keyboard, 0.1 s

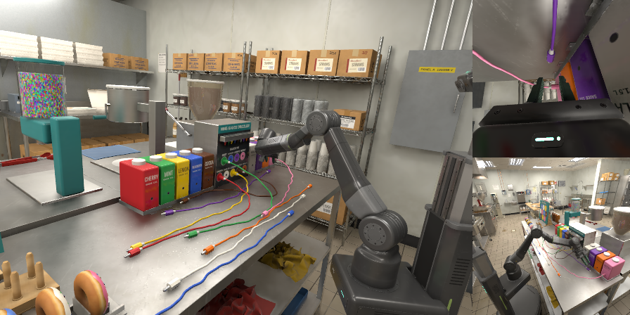R 222 391 1519, 23 70 68, -93 -5 37, 30. Base. Camera 471, 2 25 97, 100 -7 0

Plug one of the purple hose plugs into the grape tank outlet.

> f4 w1
